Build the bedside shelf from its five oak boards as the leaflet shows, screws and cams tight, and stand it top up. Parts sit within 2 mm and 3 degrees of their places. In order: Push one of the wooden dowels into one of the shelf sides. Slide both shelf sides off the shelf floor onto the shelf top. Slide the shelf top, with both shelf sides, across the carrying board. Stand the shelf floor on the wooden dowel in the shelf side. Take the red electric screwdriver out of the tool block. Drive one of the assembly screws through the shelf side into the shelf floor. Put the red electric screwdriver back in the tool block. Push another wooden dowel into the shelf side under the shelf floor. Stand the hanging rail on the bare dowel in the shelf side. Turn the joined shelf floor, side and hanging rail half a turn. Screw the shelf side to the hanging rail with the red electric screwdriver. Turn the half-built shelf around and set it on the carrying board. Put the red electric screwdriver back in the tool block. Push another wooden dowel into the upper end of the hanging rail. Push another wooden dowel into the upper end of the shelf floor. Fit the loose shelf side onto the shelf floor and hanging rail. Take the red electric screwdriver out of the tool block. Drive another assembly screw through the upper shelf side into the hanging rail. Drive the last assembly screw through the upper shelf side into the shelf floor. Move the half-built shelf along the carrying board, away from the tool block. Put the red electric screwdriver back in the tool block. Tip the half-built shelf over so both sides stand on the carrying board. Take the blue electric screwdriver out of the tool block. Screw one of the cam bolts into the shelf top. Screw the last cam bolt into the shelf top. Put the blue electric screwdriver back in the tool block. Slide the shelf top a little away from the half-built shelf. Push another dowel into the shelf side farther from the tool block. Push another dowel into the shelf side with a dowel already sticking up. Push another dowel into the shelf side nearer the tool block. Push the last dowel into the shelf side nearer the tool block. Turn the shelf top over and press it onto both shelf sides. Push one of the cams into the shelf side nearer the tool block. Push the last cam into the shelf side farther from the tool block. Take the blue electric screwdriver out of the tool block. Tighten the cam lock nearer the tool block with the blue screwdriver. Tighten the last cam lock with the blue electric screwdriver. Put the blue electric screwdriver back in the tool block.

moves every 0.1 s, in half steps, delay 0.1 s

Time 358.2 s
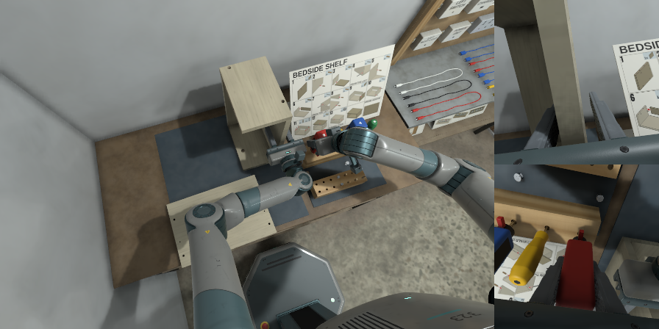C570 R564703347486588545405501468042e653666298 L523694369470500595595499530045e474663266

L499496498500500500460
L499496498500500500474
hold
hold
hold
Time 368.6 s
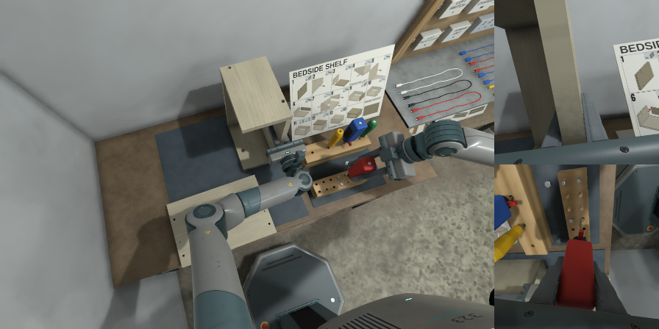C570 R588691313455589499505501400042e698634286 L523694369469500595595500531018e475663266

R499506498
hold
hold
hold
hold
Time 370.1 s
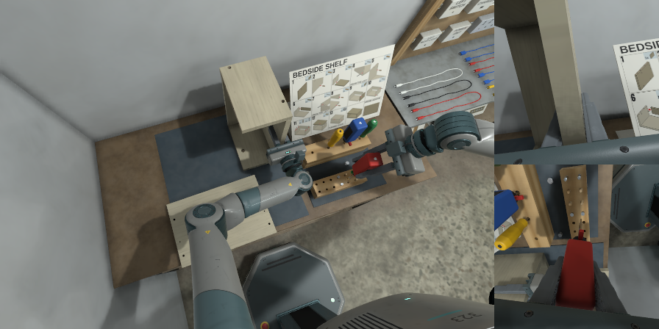C570 R587680313454589498505501400042e698630288 L523694369469500595595500531018e474663266

R500462496
hold
hold
R499496498
hold
R499500498497500499500
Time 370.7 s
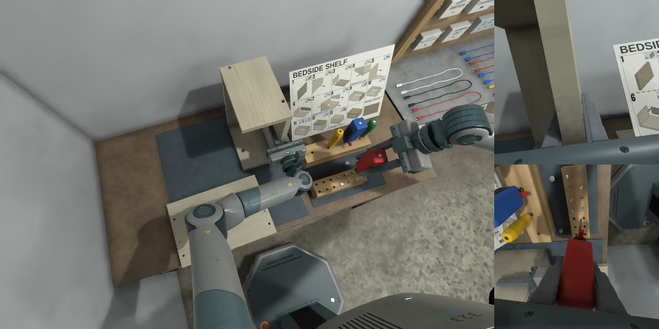C570 R587675313454589498505500400042e698628289 L523694369469500595595500531018e474663266

R499516498491498500500
R499536498487494501500
R500550496496498500500
R498548492509504500500
R499532489513506499500
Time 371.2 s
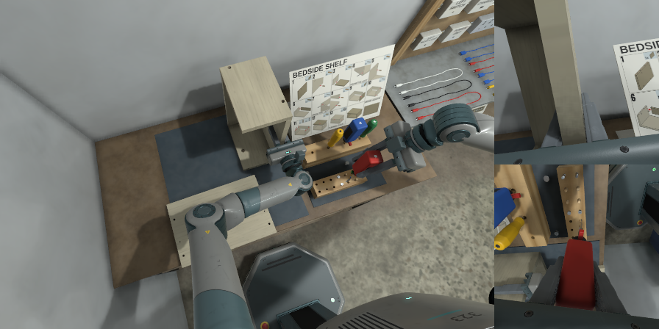C570 R587683313454589494506497400042e698631288 L523694369469500595595500531018e474663266

hold
hold
hold
hold
R500510500
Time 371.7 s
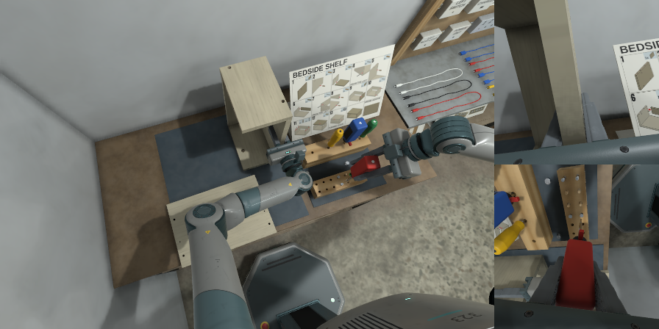C570 R587685312454589498505501400042e698632287 L523694369469500595595500531018e474663266

R502524499498500501500
R502528499
R501520497
R499512498
R498510497
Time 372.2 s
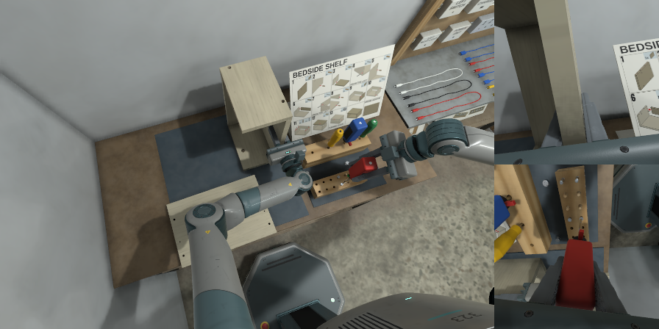C570 R588691313454589497505500400042e698634285 L523694369469500595595500531018e474663266

hold
hold
hold
hold
R499498498
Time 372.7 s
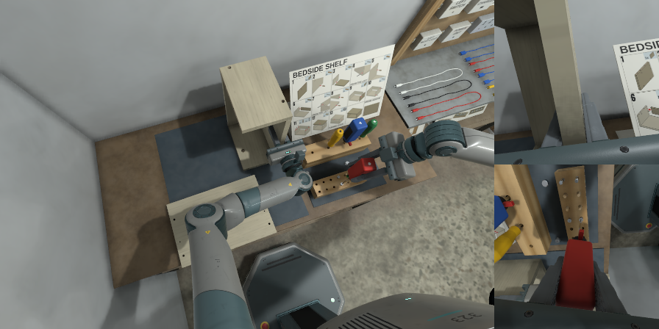C570 R588691312454589497505500400042e698634285 L523694369469500595595500531018e475663266

hold
R497498499
hold
hold
R498496497
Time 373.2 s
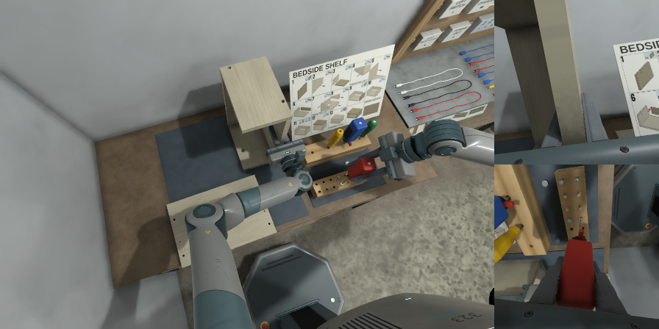C570 R587691313454589497505499400042e698634286 L523694369469500595595500531018e475663266

R498490497
R498482497
R499474498
R499470498
R501464497
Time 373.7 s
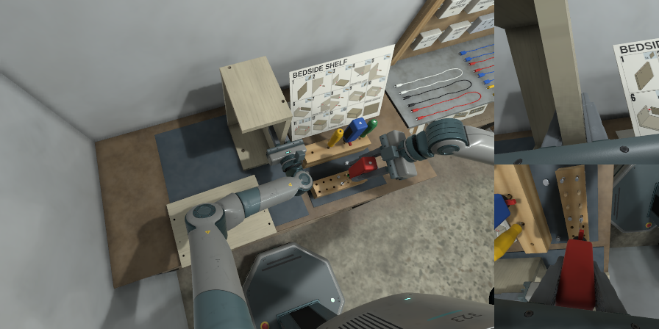C570 R587688313454589497505500400042e698633286 L523694369469500595595500531018e474663266

R501460497
R501458497
R498456497
R498450497
R499448498
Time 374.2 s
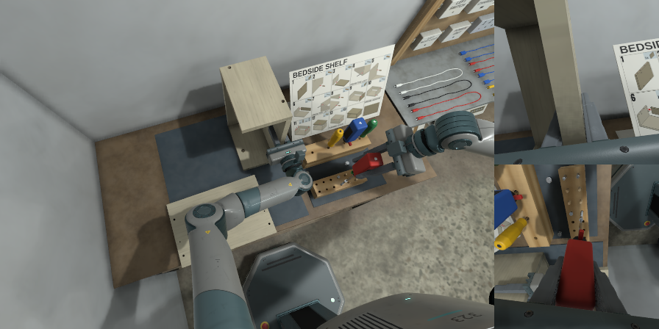C570 R587680312454589498505500400042e698630288 L523694369469500595595500531018e474663266

R501460497
hold
hold
hold
R494476501498500501500
R485452506495500503500
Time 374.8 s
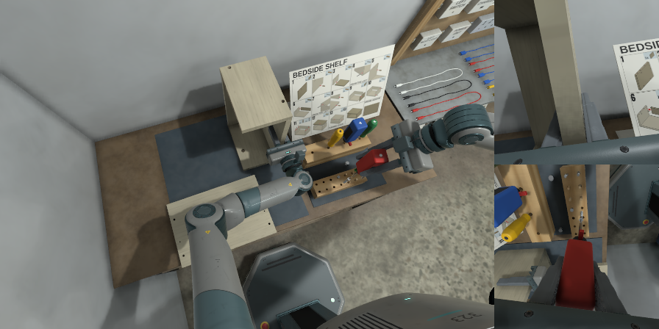C570 R588675312454589497505500400042e698628289 L523694369469500595595500531018e474663266

R462424519488500507500
R442408531481500511500
R424396540476500514500
R417386544474500515500
R416380543476498514500
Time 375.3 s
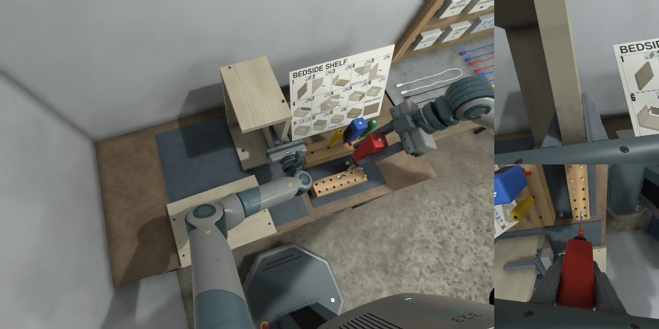C570 R577658319448584486505487401042e685629303 L523694369469500595595500531018e474663266

R419378539479498512500
R420378538482496508500
R421378540484496504500
R421380542489496501500
R420384545495498498500
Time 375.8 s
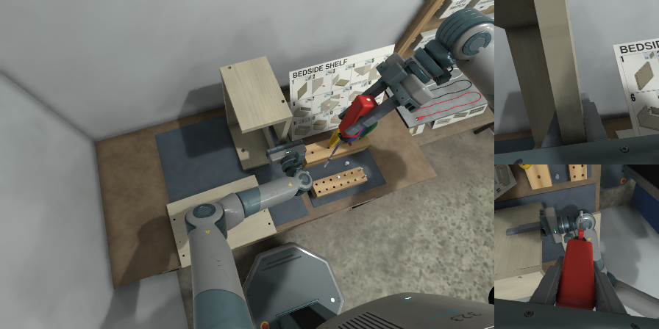C570 R560632328444578472509472404042e662622322 L523694369469500595595500531018e474663266

R416388547499500494500
R413396554501502490500
R407406559504506486500
R402416567506510483500
R396428572510516481500e379382529
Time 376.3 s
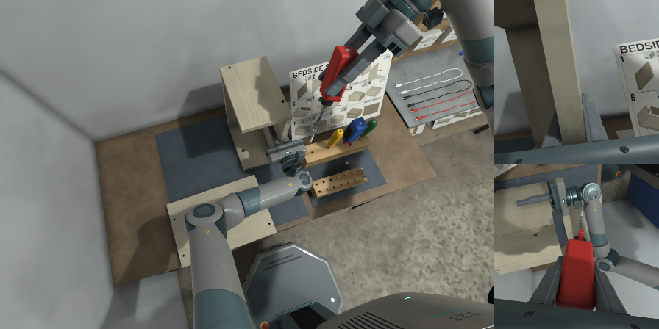C570 R541609340449581471507470405042e635603334 L523694369469500595595500531018e475663266

R393440579513520481500e384380517 Le501500502
R390452585513526483500e381396505
R388462591515528487500e374414496
R386472594517530490500e371424488
R385478597521530493500e371430479
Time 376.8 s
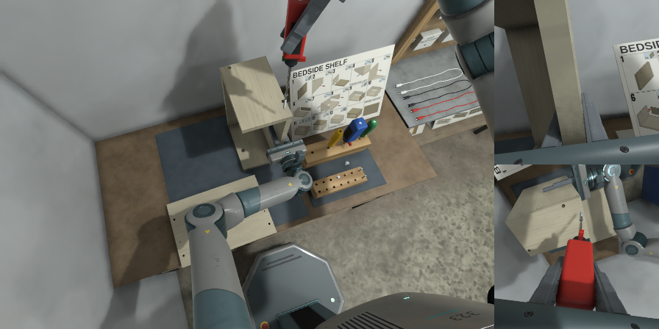C570 R516598358457589484488477403042e608580335 L523694369469500595595500531018e475663266

R386484599525530495500e370440470
R388490600527530499500e369446463
R395498598528528500500e372460455
R405506592527524503500
R433524568523518503500
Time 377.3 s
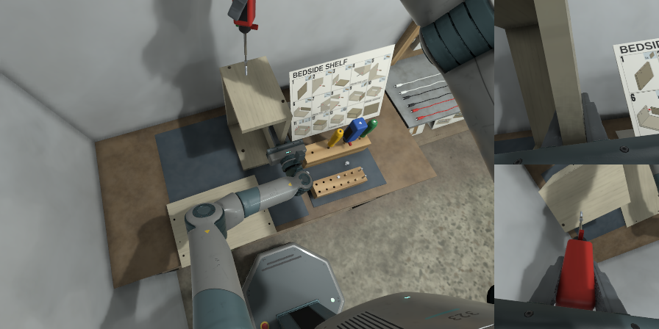C570 R491596380458591508468493406042e580569327 L523694369469500595595500531018e475663266

R463538539
R489534518
hold
hold
hold
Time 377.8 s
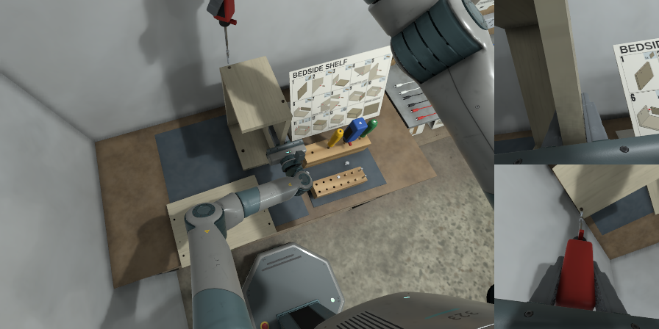C570 R484602388458589517462500408042e575572326 L523694369469500595595500531018e474663266

R502498495
hold
hold
hold
R505498493
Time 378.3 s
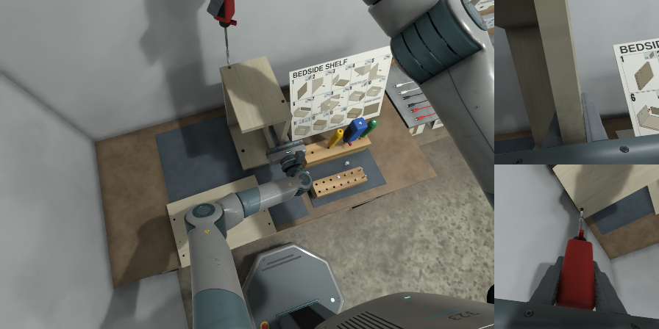C570 R484602388458589517462500408042e575572326 L523694369469500595595500531018e475663266

hold
R506496494
hold
hold
hold
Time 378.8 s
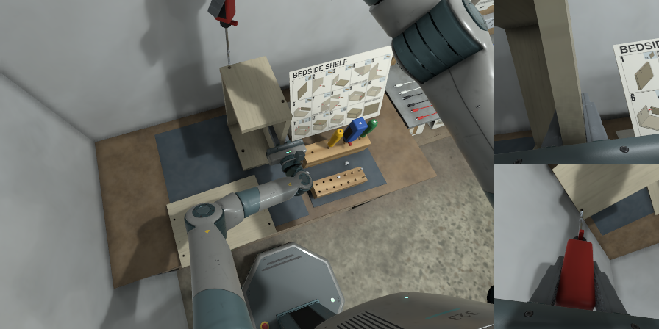C570 R484602387458589517462500408042e576572326 L523694369469500595595500531018e475663266

R503508496
R501520497
R502528499
R503528496
R503526496
R503524496
